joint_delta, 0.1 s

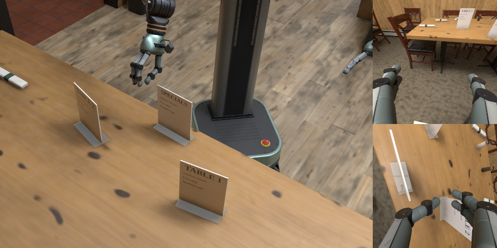R joints -8 52 108 30 -70 72, 492 -485 981, 46 -24 -85, 47 -75 47, 23, tips 0 1 140, 12 41 147, -12 41 147. L joints -23 36 95 102 -31 6, 451 308 890, 71 -52 -47, -61 -79 -5, 126, tips 0 75 145, 12 -74 147, -12 -74 147. Torso joints 827. Camera 1600 -573 1858, -71 14 -69, 17 99 3

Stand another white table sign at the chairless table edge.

R607415423397343368500t500500500i500501501m500501500 L500500500500500499500
